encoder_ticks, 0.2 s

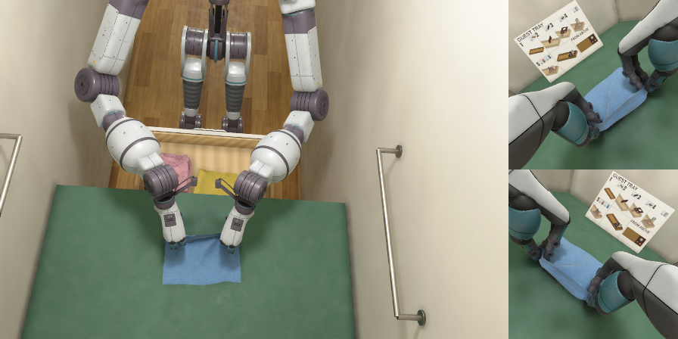R joints 40 25 -43 90 27 -69 31, 721 -77 847, -9 6 -99, 98 18 -8, 0, tips 24 52 152, 30 72 154, 6 63 154. L joints 35 19 -33 90 22 -73 23, 722 86 847, -9 -5 -99, -98 17 8, 0, tips 21 -48 152, 36 -61 155, 6 -65 153. Torso joints 569. Base. Camera 1249 18 2385, -46 9 -88, -2 99 11
2508,2328,1562,3070,2361,1258,2399,0,24,52,152,30,72,154,6,63,154,2452,2266,1678,3071,2301,1216,2315,0,21,-48,152,36,-61,155,6,-65,153,569,0,0,2048

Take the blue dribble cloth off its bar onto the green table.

2497,2334,1562,3081,2363,1252,2402,0,24,72,143,29,57,149,6,56,150,2438,2271,1678,3084,2303,1209,2319,0,24,-71,143,28,-45,147,7,-60,151,569,0,0,2048
